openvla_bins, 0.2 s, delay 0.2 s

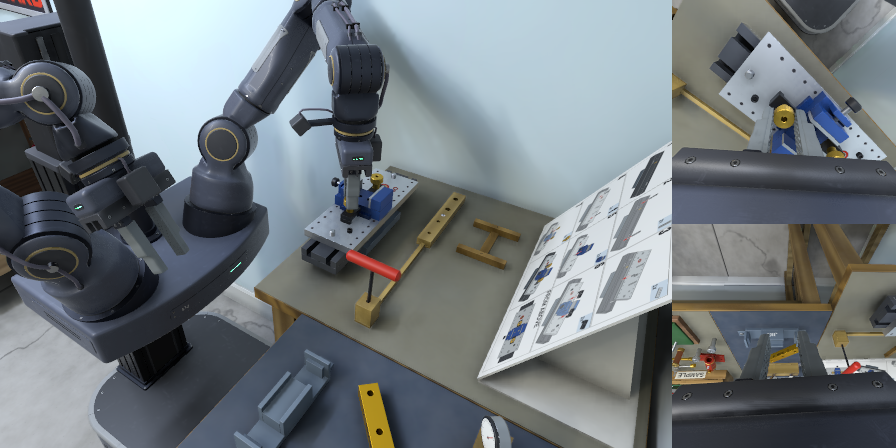R -217 40 583, 43 83 35, 44 -53 72, 30. L 26 -47 794, -2 80 60, -10 -60 80, 23. Base. Camera 547, 2 -80 -60

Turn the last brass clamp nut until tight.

128 128 128 128 128 128 70 129 128 128 129 88 98 88 128 128 128
